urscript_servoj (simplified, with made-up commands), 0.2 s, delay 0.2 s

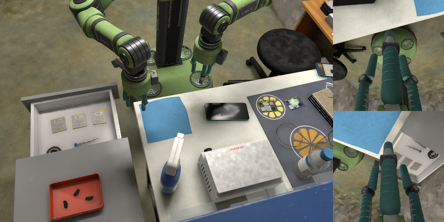R joints 83 46 -70 76 80 -103 -33, 552 -311 336, 0 -2 -100, 88 -48 1, 46. L joints 101 -3 -95 64 102 -90 79, 499 -76 358, 0 1 -100, 21 -98 -1, 47. Torso joints 560. Camera 1010 -369 1051, -48 17 -86, 25 97 5
right: servoj([1.4403, 0.7976, -1.2215, 1.3220, 1.4014, -1.8061, -0.5781])
right: rq_move(139)
left: servoj([1.7668, -0.0607, -1.6655, 1.1188, 1.7856, -1.5724, 1.3788])
left: rq_move(137)
set_torso([0.560])

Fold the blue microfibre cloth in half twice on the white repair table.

right: servoj([1.3986, 0.6656, -1.2518, 1.0610, 1.3302, -1.6967, -0.7054])
left: servoj([1.7433, -0.0929, -1.6746, 1.0579, 1.7713, -1.5624, 1.3495])
